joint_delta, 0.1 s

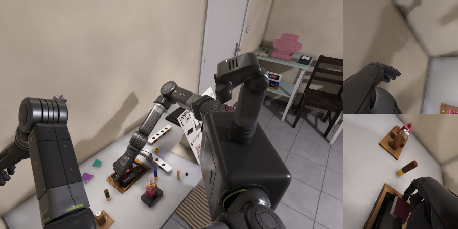R joints 72 63 -106 114 42 -32 28, 415 -223 882, 10 -10 -99, 71 70 0, 21, tips 17 22 107, 17 71 108, 6 45 63, -10 43 56, -22 42 51. L joints 106 20 -72 78 68 -96 54, 559 70 1297, 0 0 -100, -100 0 0, 96, tips 15 12 123, 21 -106 124, 4 -106 125, -13 -107 122, -28 -104 102. Torso joints 386. Base. Camera 210 424 1732, -4 -81 -58, -100 4 1

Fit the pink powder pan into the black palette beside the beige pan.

R493498502496493504504485t501506498i501493498m500500500r500500500l501499501 B500500500
